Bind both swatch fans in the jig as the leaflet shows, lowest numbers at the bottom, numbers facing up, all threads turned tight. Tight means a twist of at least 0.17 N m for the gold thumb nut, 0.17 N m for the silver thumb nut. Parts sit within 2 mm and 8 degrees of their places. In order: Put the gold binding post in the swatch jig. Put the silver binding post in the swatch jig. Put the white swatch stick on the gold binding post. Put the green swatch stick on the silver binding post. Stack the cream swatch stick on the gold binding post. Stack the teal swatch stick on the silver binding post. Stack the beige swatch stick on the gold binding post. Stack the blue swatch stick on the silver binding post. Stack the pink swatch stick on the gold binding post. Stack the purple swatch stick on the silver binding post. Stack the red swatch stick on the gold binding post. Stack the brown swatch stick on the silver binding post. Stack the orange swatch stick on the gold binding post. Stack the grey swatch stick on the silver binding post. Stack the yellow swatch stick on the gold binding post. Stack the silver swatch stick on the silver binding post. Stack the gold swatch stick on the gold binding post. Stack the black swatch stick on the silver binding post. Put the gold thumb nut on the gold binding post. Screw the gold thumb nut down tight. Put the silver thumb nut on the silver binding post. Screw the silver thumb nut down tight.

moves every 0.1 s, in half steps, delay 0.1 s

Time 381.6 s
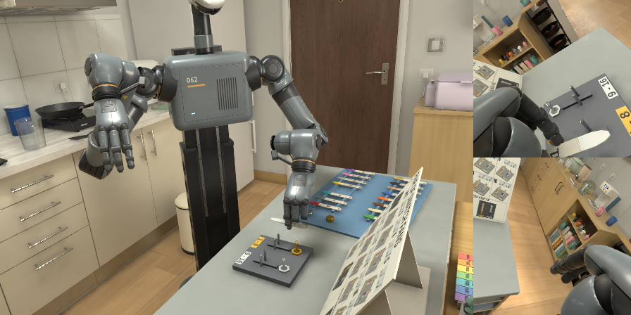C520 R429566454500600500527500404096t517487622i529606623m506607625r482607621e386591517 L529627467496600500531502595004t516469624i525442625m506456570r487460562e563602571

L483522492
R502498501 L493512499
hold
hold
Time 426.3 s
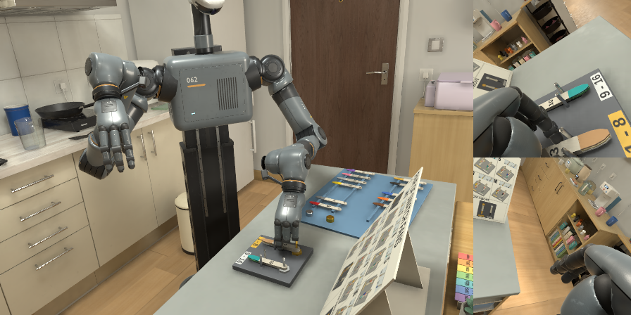C520 R430566454500600500527500404096t517487622i529606623m506607625r482607621e386591516 L522639462497600499528501596003t517468624i525439625m506456569r487459561e562602568

Lt500502500i500497500
Lt500503500i500497500
Lt500506500i500495500m500500502r500500502
Lm500500504r500501503
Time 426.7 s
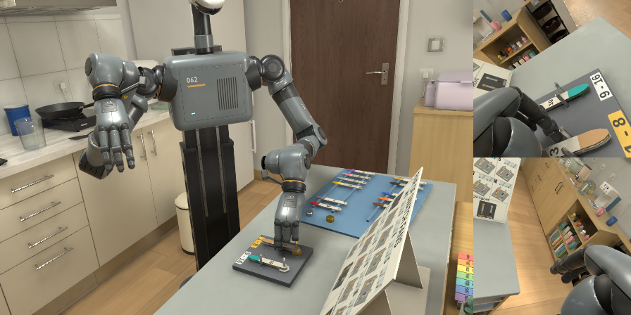C520 R430566454500600500527500404096t517487622i529606623m506607625r482607621e386591516 L522640462497600499528501596007t516470624i525436625m506456569r487459561e562602568

Lm500500505r500501504
hold
Lm500500502r500500502
Lm500500501
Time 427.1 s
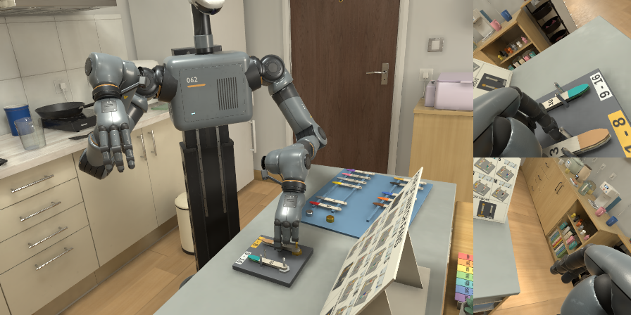C520 R430566454500600500527500404096t517487622i529606623m506607625r482607621e386591516 L522640462497600499528501596013t516474624i525432625m506456574r487460566e562602568

Lm500500501r500500501
hold
L503480503
L506444505
L525434523
L557458551500502500500
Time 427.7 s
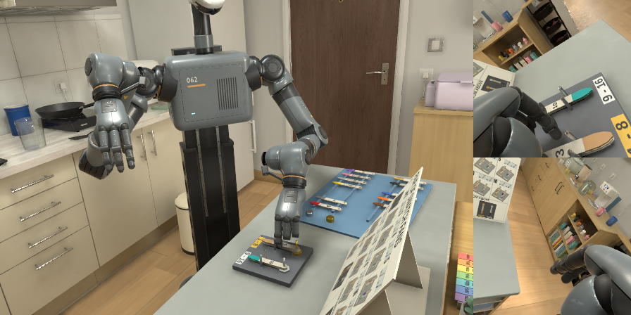C520 R430566454500600500527500404096t517487622i529606623m506607625r482607621e386591516 L522634462497600499528502596014t516475624i525432625m506456575r487460567e563602568

L578484573501504498500
L585496579501506498500
L585500579500506500500
L584502578500506500500
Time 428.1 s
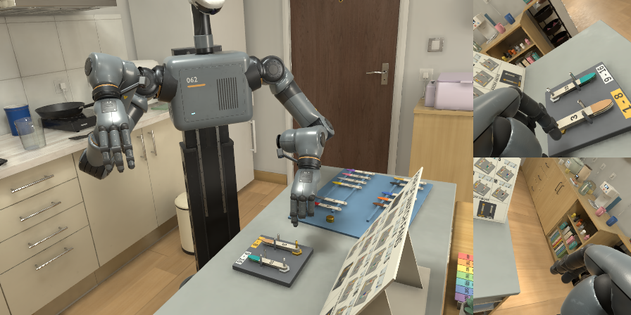C520 R430566454500600500527500404096t517487622i529606623m506607625r482607621e387591516 L534628473498600499530502595014t516475624i525432625m506456575r487460567e573598582

L585502573501506498500
L587502567e523462577
L593500560503504500500e519460569
L597500555503506500500
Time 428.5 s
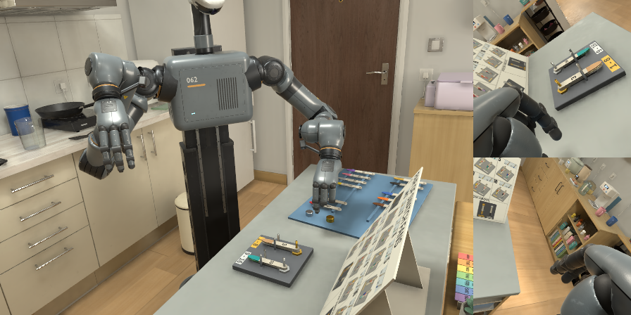C520 R430566454500600500527500404096t517487622i529606623m506607625r482607621e387591516 L555628491498600499534502594014t516475624i525432625m506456575r487460567e580590601

L601500550501506498500
L603502547501504498500
L603500544501504498500
L604500543501504498500
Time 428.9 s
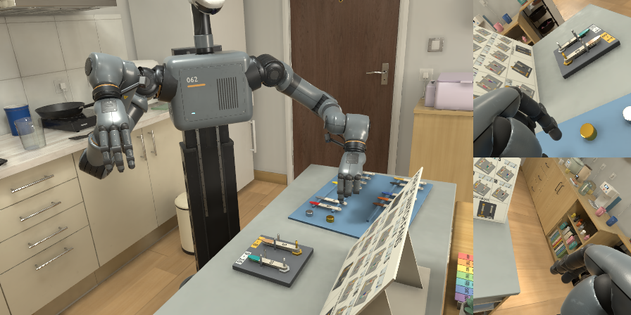C520 R430566454500600500527500404096t517487622i529606623m506607625r482607621e386591517 L574628501498600499538501593014t516475624i525432625m506456575r487460567e583581613

L604502543501504498500
L605502545501504498500
L605500545501504498500
L605500545501506498500
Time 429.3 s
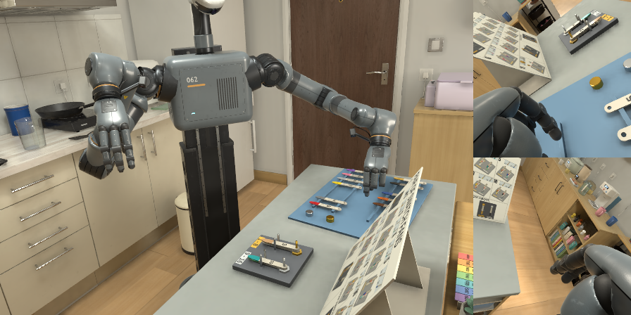C520 R430566454500600500527500404096t517487622i529606623m506607625r482607621e386591517 L599629512499600499541501591014t516475624i525432625m506456575r487460567e585575617

L601504543
L596510541501504498500
L581524534501504498500
L552540521
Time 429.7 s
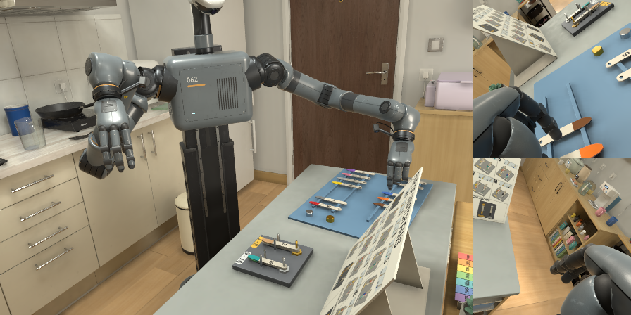C520 R430566454500600500527500404096t517487622i529606623m506607625r482607621e386591517 L621630521500600499544501590014t516475624i525432625m506456575r487460567e587573615

L525540510501502498500
L509520502
hold
hold
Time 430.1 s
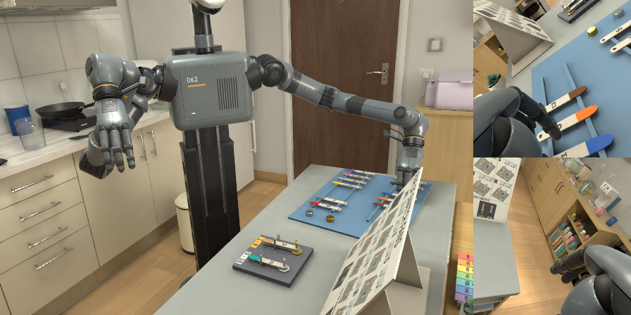C520 R430566454500600500527500404096t517487622i529606623m506607625r482607621e386591517 L629636524500600500546500589014t516475624i525432625m506456575r487460567e587575611

L499500502
hold
L500502500
L500516500
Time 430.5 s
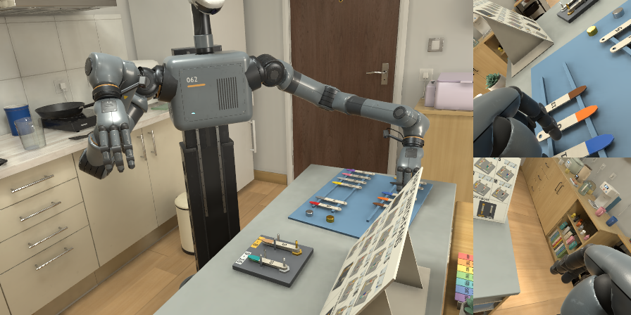C520 R430566454500600500527500404096t517487622i529606623m506607625r482607621e386591517 L629636524501600500546500589014t516475624i525432625m506456575r487460567e587575612

L502528501500502500500
L502530501
L500522500500502500500
L499514502
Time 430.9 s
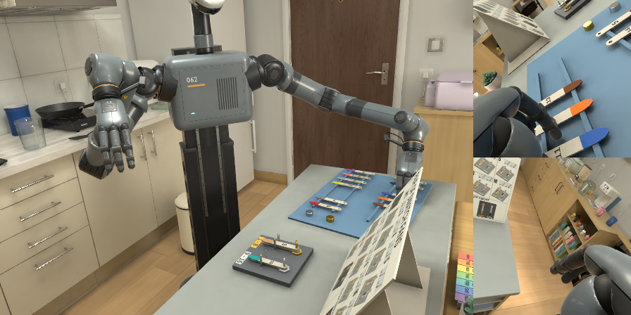C520 R430566454500600500527500404096t517487622i529606623m506607625r482607621e386591517 L629641524500600500547500589014t516475624i525432625m506456575r487460567e587577610

hold
hold
L500502500
L502502501t500497500i499504500
Lt500495500i499506500
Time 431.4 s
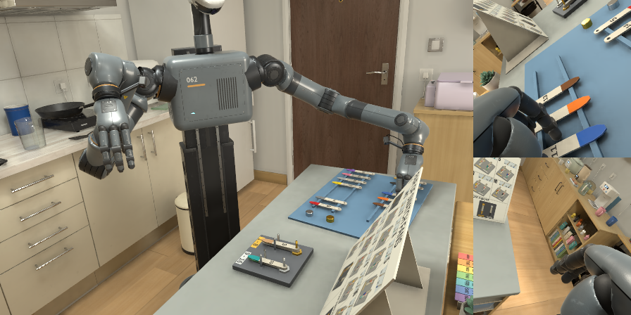C520 R430566454500600500527500404096t517487622i529606623m506607625r482607621e386591517 L629642524500600500547500588013t516475624i525433625m506456575r487460567e587578610

L500500503t500495500i499507500
Lt500495500i499509499
Lt500496500i499508499
Lt500496500i499507499
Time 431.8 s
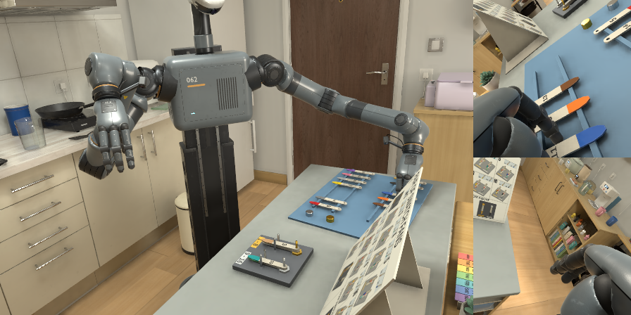C520 R430566454500600500527500404096t517487622i529606623m506607625r482607621e386591517 L629642524500600500547500588005t516469624i525439626m506456575r487460567e587577610

Lt501498499i500504498
Lt501496499i500505498m500500498r500500498
L498496499m500500497r500500497
L491476495i500503499
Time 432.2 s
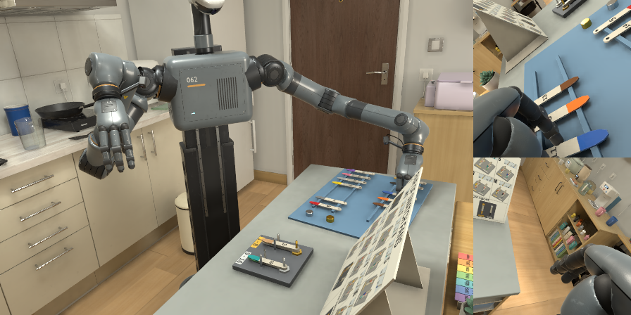C520 R430566454500600500527500404096t517487622i529606623m506607625r482607621e386591516 L629642525500600500547500588004t516469624i525441625m506456574r487460566e587577610

L476454488499498502500t501496499m500500497r500500497
L448442476
L422444466500496500500
L408460462502496501500
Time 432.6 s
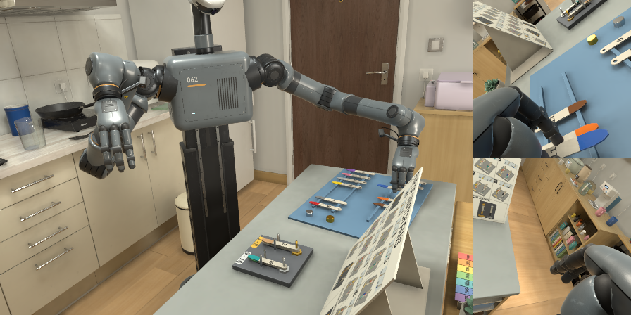C520 R430566454500600500527500404096t517487622i529606623m506607625r482607621e387591516 L621633521500600500546500589003t516469624i525441625m506456570r487460562e587575613

L403478458500496503500
L397492456499496502500
L397498456499496502500i500504499m500500499r500499499
L399500457499496502500
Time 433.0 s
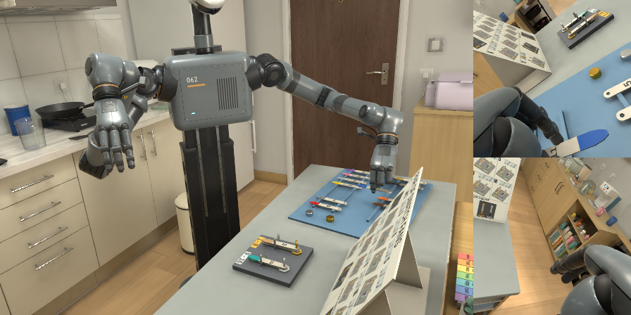C520 R430566454500600500527500404096t517487622i529606623m506607625r482607621e386591516 L599629512500600500543500590003t516469624i525441625m506456570r487460562e585575616

L399500457499496502500
L397500456499496502500
L397498456499496502500
L400498456499496502500
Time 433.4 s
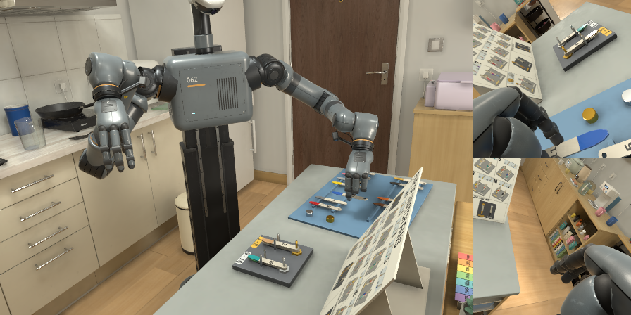C520 R430566454500600500527500404096t517487622i529606623m506607625r482607621e386591516 L577629502499600500540500592003t516469624i525441625m506456569r487459561e584579613

L402500452499496502500
L406500445499496502500
L410498436499496502500
L417498428499496502500
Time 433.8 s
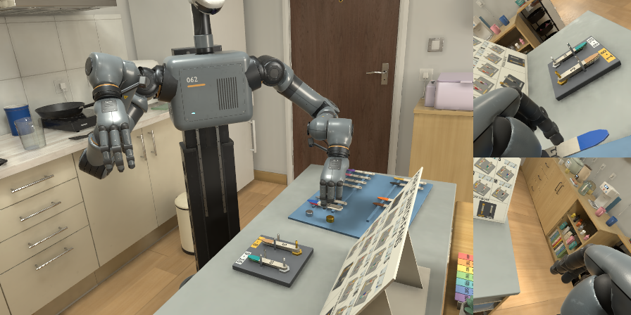C520 R430566454500600500527500404096t517487622i529606623m506607625r482607621e386591516 L556628491498600500537501593003t516469624i525441625m506456569r487459561e582587602

L423496423499496502500
L426496420499496502500
L428496417499496502500
L428494417499496502500
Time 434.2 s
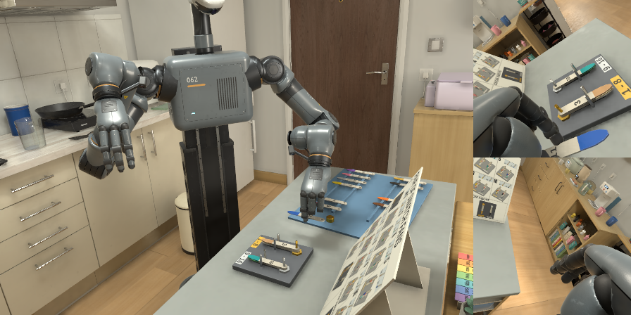C520 R430566454500600500527500404096t517487622i529606623m506607625r482607621e386591516 L541628476497600500534501594003t516469624i525441625m506456569r487459561e577594583

L428494417497496500500
L428496417497496500500
L430498418499496502500
L435504430499496502500
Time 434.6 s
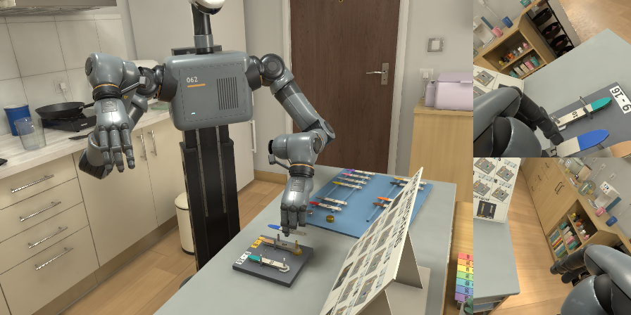C520 R430566454500600500527500404096t517487622i529606623m506607625r482607621e386591516 L524627456496600499531502595003t516469624i525441625m506456569r487459561e568597563

L445512443
L461522466497498500500
L473528483
L488522496
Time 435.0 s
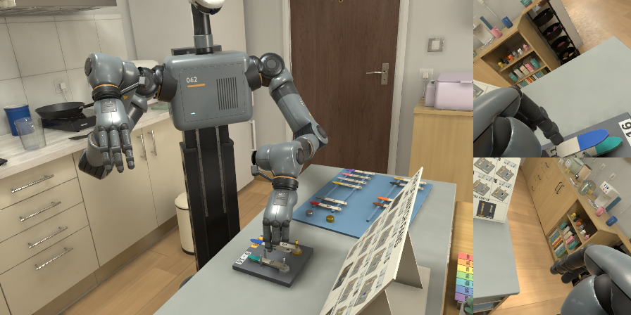C520 R429566454500600500527500404096t517487622i529606623m506607625r482607621e386591517 L514629445496600499530502595003t516469624i525441625m506456569r487459561e558596550

hold
hold
hold
L497504497500502500500
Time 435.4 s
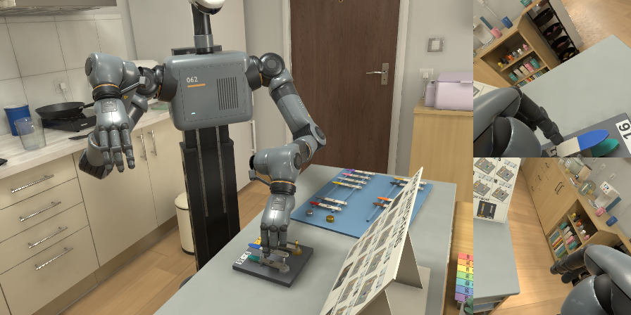C520 R430566454500600500527500404096t517487622i529606623m506607625r482607621e386591517 L512632445496600498529503596003t516469624i525441625m506456569r487459561e557597550

L493508497501504498500
L493508497501504498500
L497508500
L500506500
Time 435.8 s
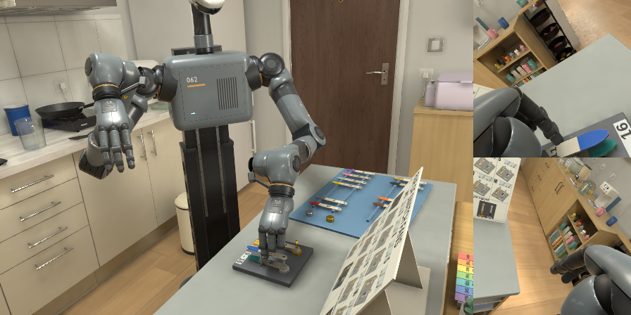C520 R430566454500600500527500404096t517487622i529606623m506607625r482607621e386591516 L511634444497600499532502595003t516469624i525441625m506456569r487459561e556597549

L502508501
hold
hold
hold
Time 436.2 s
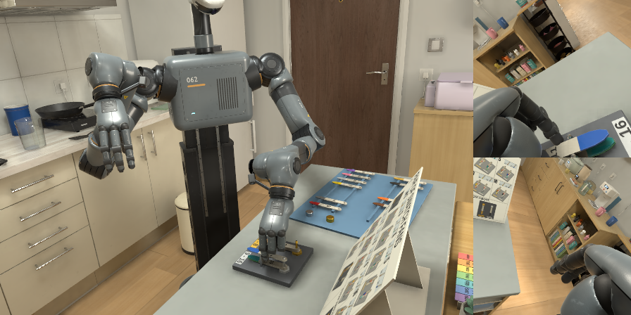C520 R430566454500600500527500404096t517487622i529606623m506607625r482607621e386591516 L511635444497600499532502595003t516469624i525441625m506456569r487459561e556597549

L500510500
L500520500
L500522500
L500518500
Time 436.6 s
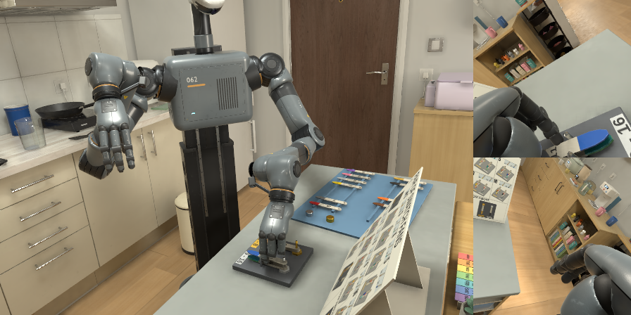C520 R430566454500600500527500404096t517487622i529606623m506607625r482607621e386591516 L511638444497600499531502595003t516469624i525441625m506456569r487459561e555597549

hold
L500504500
hold
hold
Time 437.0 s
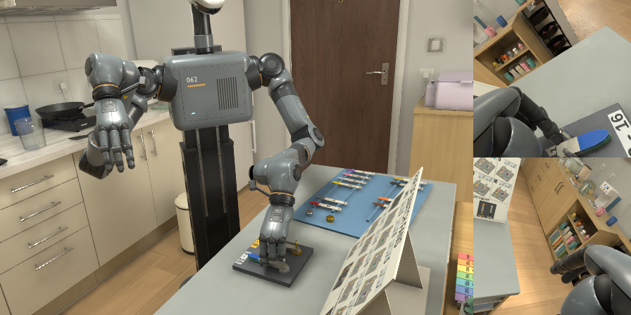C520 R430566454500600500527500404096t517487622i529606623m506607625r482607621e386591516 L511639444497600499531502595003t516469624i525441625m506456569r487459561e555598550

Lt501497499i500503499
Lt500499500i500501500
Lt500501500i500499500
Lt500501500i500498500
Lt500502500i500498500
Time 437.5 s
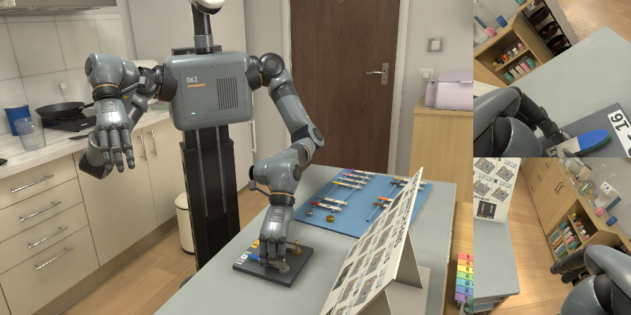C520 R430566454500600500527500404096t517487622i529606623m506607625r482607621e386591516 L511639444497600499531502595005t516470624i525440625m506456569r487459561e555598550

Lt500503500i500497500
Lt500506500i500494500m500500501r500500501
Lt501504500m500500503r500501503
Lm500500504r500501504
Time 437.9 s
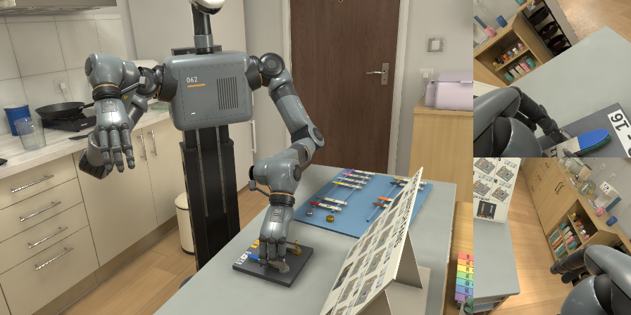C520 R430566454500600500527500404096t517487622i529606623m506607625r482607621e386591516 L511640444497600499531502595010t516473624i525437625m506456569r487459561e555598550

Lm500500504r500501504
hold
hold
L500494503m500500501
L503462505
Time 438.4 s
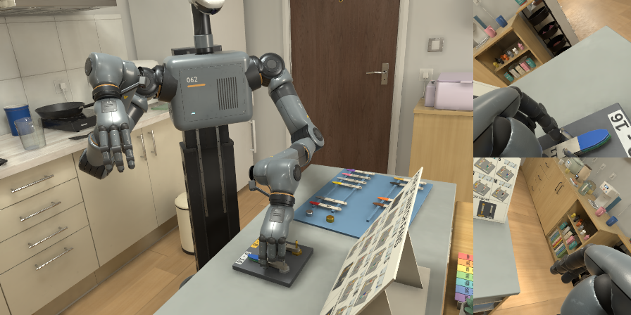C520 R430566454500600500527500404096t517487622i529606623m506607625r482607621e386591516 L511640444497600499531502595014t517475624i525433625m506456574r487460566e555598550

L512434514
L533444542500502500500
L555474572
L568492588501502498500
